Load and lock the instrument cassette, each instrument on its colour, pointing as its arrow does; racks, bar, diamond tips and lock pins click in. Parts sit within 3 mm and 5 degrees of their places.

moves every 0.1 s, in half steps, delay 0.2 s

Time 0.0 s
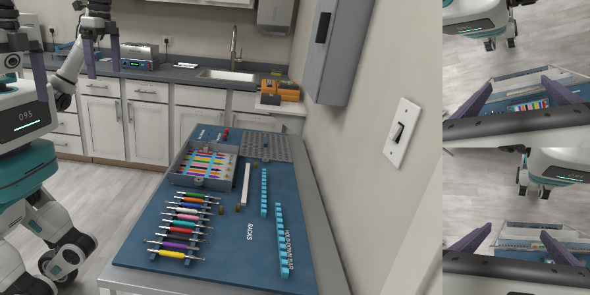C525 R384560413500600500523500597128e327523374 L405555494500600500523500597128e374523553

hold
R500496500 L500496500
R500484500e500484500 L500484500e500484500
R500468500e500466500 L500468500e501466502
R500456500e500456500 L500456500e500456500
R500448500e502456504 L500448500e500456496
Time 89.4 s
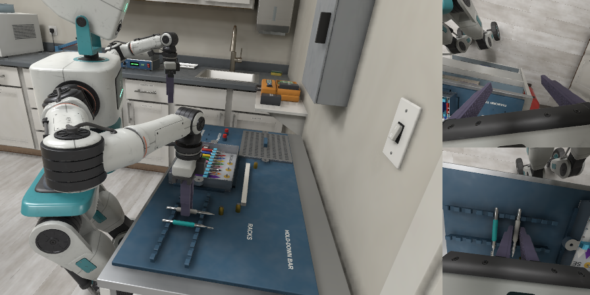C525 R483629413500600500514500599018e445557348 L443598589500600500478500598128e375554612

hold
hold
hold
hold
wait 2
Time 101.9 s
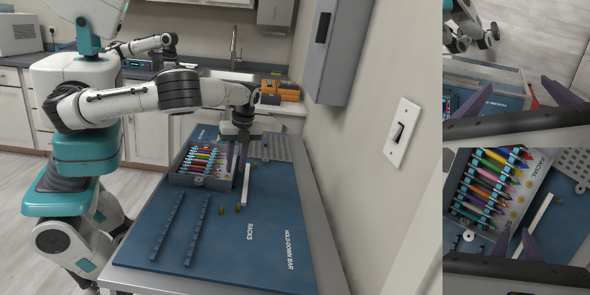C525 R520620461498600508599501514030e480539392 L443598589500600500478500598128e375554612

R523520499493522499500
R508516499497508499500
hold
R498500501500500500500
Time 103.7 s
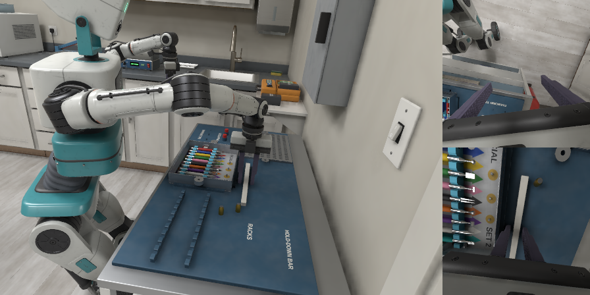C525 R529632461500600500599500486029e484543405 L443598589500600500478500598128e375554612

hold
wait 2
R500478500
R498456501
R488434507
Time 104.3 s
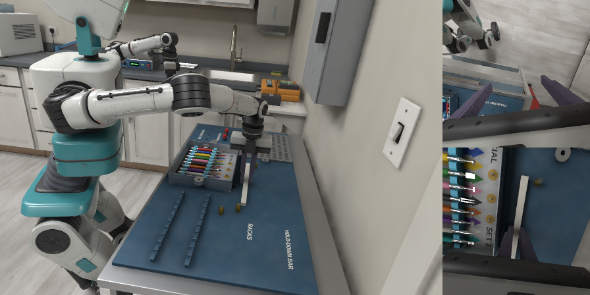C525 R529631461500600500599500486015e484543405 L443598589500600500478500598128e375554612

R474428516e486456497
R450444530e486456502
R429470542
R417488549
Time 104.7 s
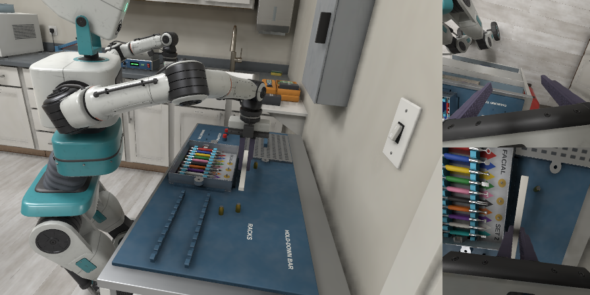C525 R525617464501600500599500486015e482537404 L443598589500600500478500598128e375553612

R412496553
R410500554
R411500552
R417500549e493478534
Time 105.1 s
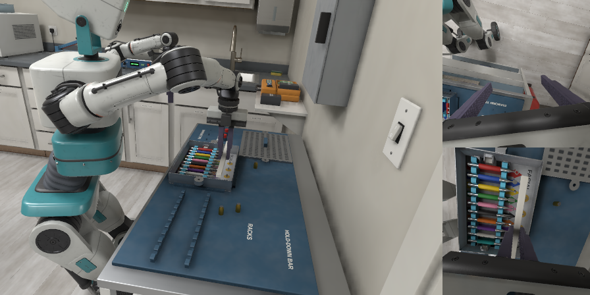C525 R506615475501600499599499486015e480530406 L443598589500600500478500598128e375553612

R425502543
R448512531
R472520516
R490516507
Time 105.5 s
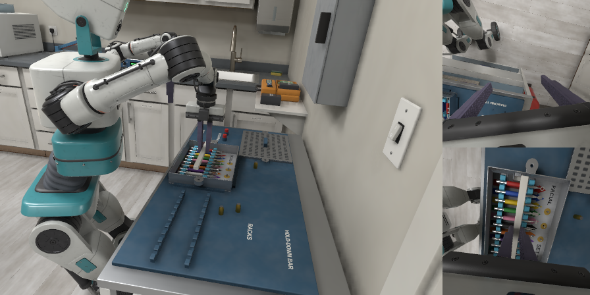C525 R489616484501600499599499486015e479526413 L443598589500600500478500598128e375554612

hold
hold
hold
R502514499496500502500
R503528501494500501500
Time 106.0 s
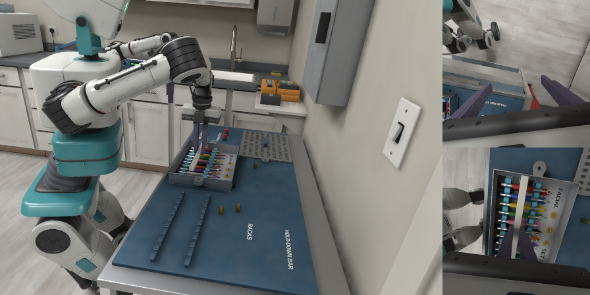C525 R487618486500600500599500486015e479526415 L443598589500600500478500598128e375554612

R501528502
R501518502
R501510502
R500504504
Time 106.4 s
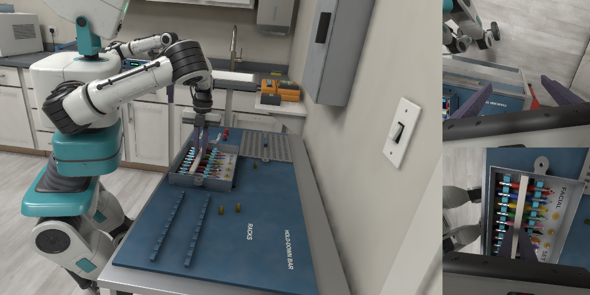C525 R487623486500600497599500486015e480528418 L443598589500600500478500598128e375554612

R500504504502500499500
R501508502504500500500
R501516502504500500500
R500520500
